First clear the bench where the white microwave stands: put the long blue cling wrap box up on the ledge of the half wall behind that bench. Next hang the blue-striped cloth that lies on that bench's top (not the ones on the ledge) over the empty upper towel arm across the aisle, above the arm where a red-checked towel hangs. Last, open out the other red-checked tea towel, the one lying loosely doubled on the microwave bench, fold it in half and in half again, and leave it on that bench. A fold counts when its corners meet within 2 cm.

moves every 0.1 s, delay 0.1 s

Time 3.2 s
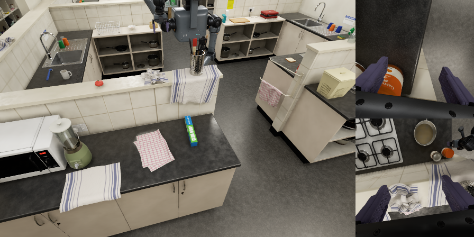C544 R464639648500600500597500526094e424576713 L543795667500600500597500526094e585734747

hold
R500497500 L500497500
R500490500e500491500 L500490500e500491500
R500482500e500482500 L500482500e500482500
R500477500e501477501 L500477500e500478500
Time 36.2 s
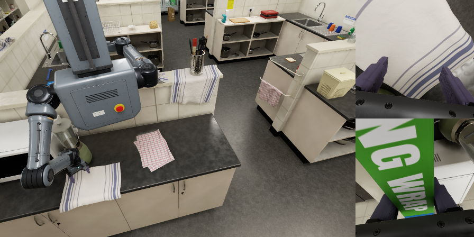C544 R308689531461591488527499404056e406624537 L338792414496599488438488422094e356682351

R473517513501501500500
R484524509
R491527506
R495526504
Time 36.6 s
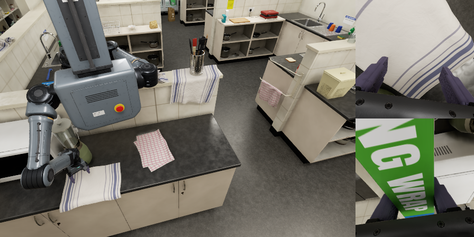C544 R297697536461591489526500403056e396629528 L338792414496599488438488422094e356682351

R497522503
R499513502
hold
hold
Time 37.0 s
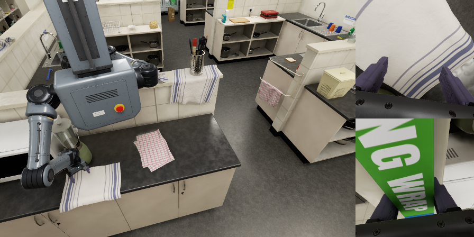C544 R296705537461591489526500403056e395632527 L338792414496599488438488422094e356682351

hold
R500500500500500500528
hold
hold
hold
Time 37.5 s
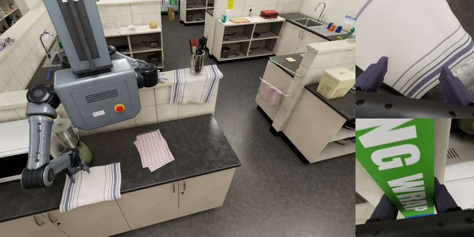C544 R296705537461591489526500403064e395632527 L338792414496599488438488422094e356682351

hold
hold
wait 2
R503484500
R507468500
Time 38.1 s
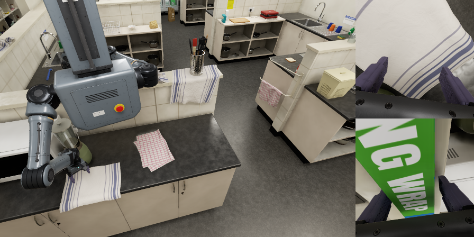C544 R296705537461591489526500403084e395632527 L338792414496599488438488422094e356682351

R513460497
R520464488499499500500e524478521
R527479475499498500500
R532495464499498500500
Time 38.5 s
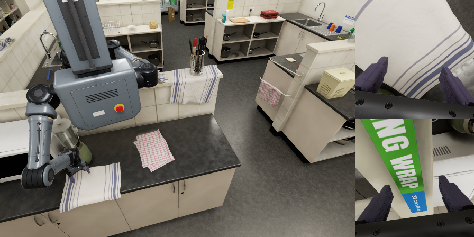C544 R303688533460591489527500404084e406623537 L338792414496599488438488422094e356681351

R535505459498498500500
R536507460498497500500
R537511462498497499500
R538515464498498499497e522513513
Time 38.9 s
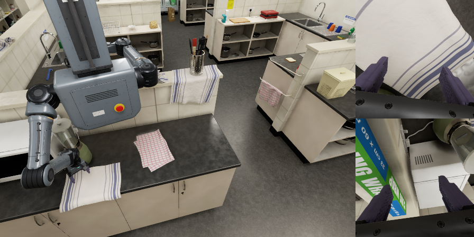C544 R318690516461591486530498405084e418629546 L338792414496599488438488422094e356681351

R539520469498498499500e523515513
R540525474497498499494e524518512
R540530479
R539532483498500500497
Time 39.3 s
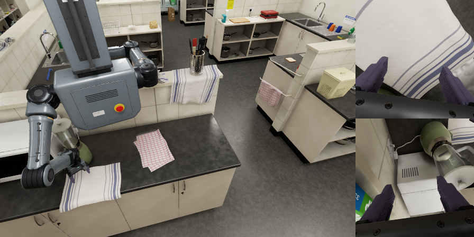C544 R336699504462591483532495405078e428636551 L338792414496599488438488422094e356682351

R539533485497500500500
R539534486497499499497
R538534486497499499500
R538535486498499499497
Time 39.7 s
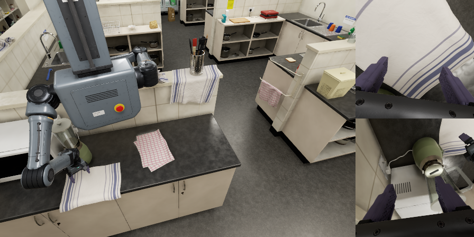C544 R351712498462590480532493406072e438645554 L338792414496599488438488422094e356682351

R539535486498500500500
R539534485498500500497
R538534484498500499500e530522496
R536534482
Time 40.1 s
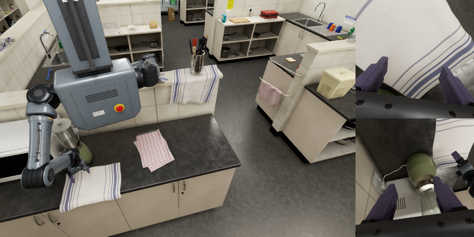C544 R371730491463590476533489406066e455659554 L338792414496599488438488422094e356682351

R534535480499500498500
R533536476500500497496
R531535473501500497500
R529534471501500496500
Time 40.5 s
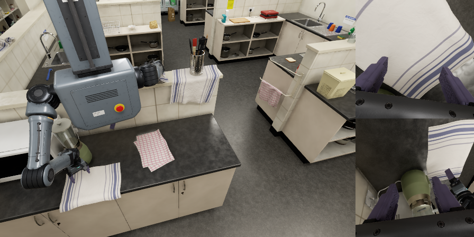C544 R386745482466591476532487406062e464671549 L338792414496599488438488422094e356682351

R525534469502500496500e500526486
R522534466503501495500
R520533463504501495500
R518532461505501494500
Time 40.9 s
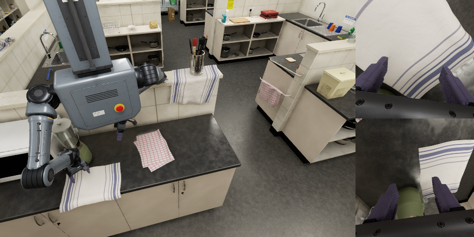C544 R397760468472594480530489405062e462684541 L338792414496599488438488422094e356682351

R515530460505501494500
R512529459505501494500e474534467
R511529458505501493500e474534460
R510529458506501493500e480534454
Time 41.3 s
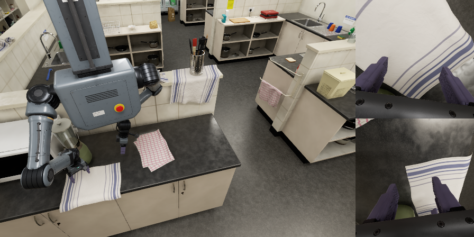C544 R403772452479597487528493404062e455696531 L338792414496599488438488422094e356682351

R511527460506501494500e486531452
R510525463505501494500e491526455
R508520471504501495500e494518463
R505514479503501496500
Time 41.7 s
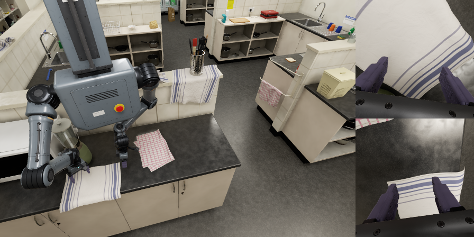C544 R408786433489599496526499403062e448711507 L338792414496599488438488422094e356681351

R503507490
hold
hold
R500500500
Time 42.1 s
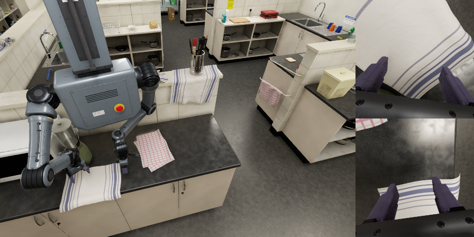C544 R409788429492600498525500403062e447712503 L338792414496599488438488422094e356681351

R498502499
R490512497500500499500
R481523495500501497500
R473530493501502496500
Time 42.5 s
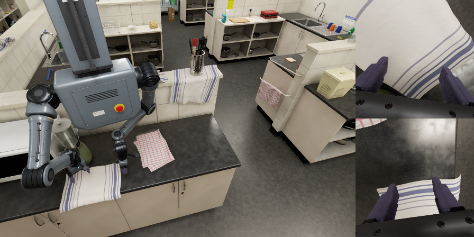C544 R407791428492600498525500403062e445712502 L338792414496599488438488422094e356681351

R471533492501502496500
R475530493501501497500e473499477
R481525495500501497500e482500480
R488521497e495502484
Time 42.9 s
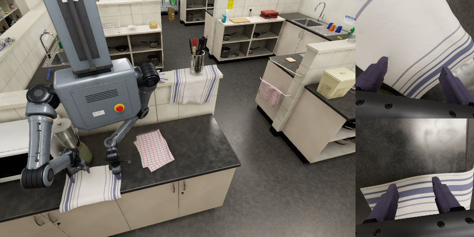C544 R395806425499600500523500403062e433713490 L338792414496599488438488422094e356682351

R495518498e503503489
R499515500e504503492
R500513500e502502494
R501510501500500500497
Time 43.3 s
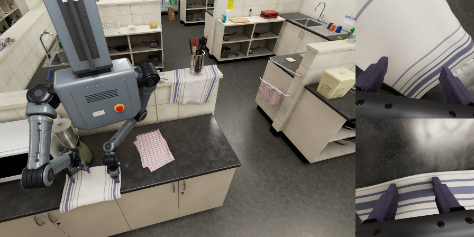C544 R392812424500600500523500403062e434714486 L338792414496599488438488422094e356681351

hold
hold
hold
hold
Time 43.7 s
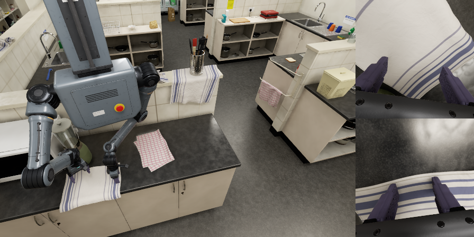C544 R392812423500600500523500403060e434714486 L338793414496599488438488422094e356682351

hold
R502507502500501500490
R503504502500501500490
R504504502500500500490
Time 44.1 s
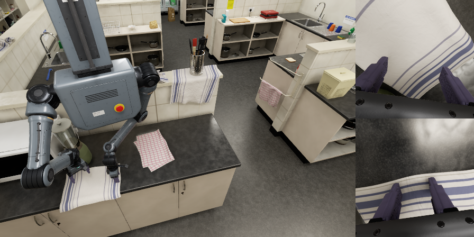C544 R392812423500600500522500402050e434714486 L338792414496599488438488422094e356682351

R504504502500500500490
R504504502500500500490
R505504502500500499490
R504504502500500499490
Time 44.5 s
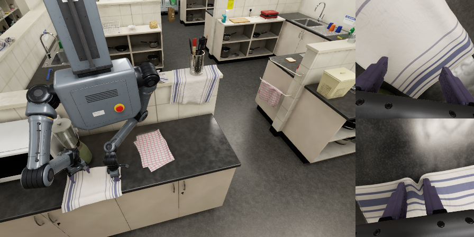C544 R393812424500600499522500403031e435714486 L338792414496599488438488422094e356682351

R504504502501500500490
R504504502501500500490
R504504502500500500490
R504503503500500500494
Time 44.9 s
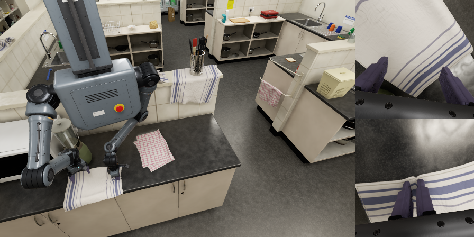C544 R393812424499600500522500403012e435714487 L338792414496599488438488422094e356681351

R504502503500500499494
R502495503
R501488502501500500495
R500485500
